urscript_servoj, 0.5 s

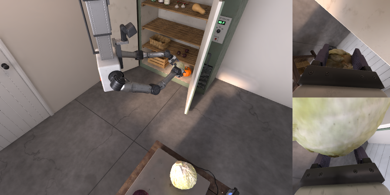R joints 56 -2 -34 54 -152 56 111, 764 2 174, 64 37 -67, 73 -1 69, 66. L joints 61 20 -46 56 -121 53 96, 781 178 181, 62 -39 -68, 72 -6 69, 65. Torso joints 347. Base. Camera -15 -1209 1295, 20 64 -74, 96 -28 1
servoj([0.9836, -0.0350, -0.5857, 0.9390, -2.6481, 0.9814, 1.9305]) # right
rq_move(77) # right
servoj([1.0670, 0.3529, -0.7967, 0.9744, -2.1163, 0.9203, 1.6749]) # left
rq_move(80) # left
set_torso([0.347])
set_base([0.000, 0.000, 0.0000])

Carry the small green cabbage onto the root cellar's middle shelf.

servoj([0.9940, -0.0595, -0.5761, 0.9200, -2.6529, 0.9494, 1.9607]) # right
rq_move(81) # right
servoj([1.0682, 0.3333, -0.7922, 0.9733, -2.0922, 0.9157, 1.6650]) # left
rq_move(81) # left
set_base([0.017, 0.012, 0.0565])
